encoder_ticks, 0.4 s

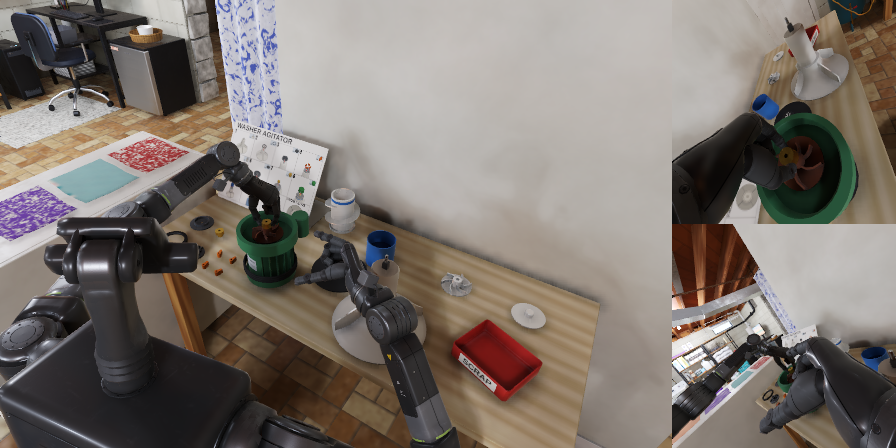R joints 36 43 -9 133 -102 44 -115, 436 -89 345, 0 98 -20, 96 6 28, 72, tips 15 -12 123, 15 106 124, 6 44 74, -10 40 67, -21 39 60. L joints 98 21 -72 38 107 -81 -59, 676 156 198, 0 0 -100, -27 96 0, 9, tips 15 -29 124, 15 -64 125, 6 -43 73, -10 -40 65, -21 -39 58. Torso joints 189. Base. Camera -159 -366 928, 75 28 -61, 36 -93 2
2459,2541,1942,3556,882,2547,736,72,15,-12,123,15,106,124,6,44,74,-10,40,67,-21,39,60,3167,2286,1229,2479,3265,1129,1382,9,15,-29,124,15,-64,125,6,-43,73,-10,-40,65,-21,-39,58,189,0,0,2048

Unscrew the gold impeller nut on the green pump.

2456,2541,1942,3555,883,2546,733,72,15,-12,123,16,106,124,6,44,74,-10,40,66,-21,39,60,3182,2414,1128,2785,3101,1336,1930,0,18,-60,111,21,-33,112,6,-43,69,-10,-40,61,-21,-40,54,190,0,0,2048
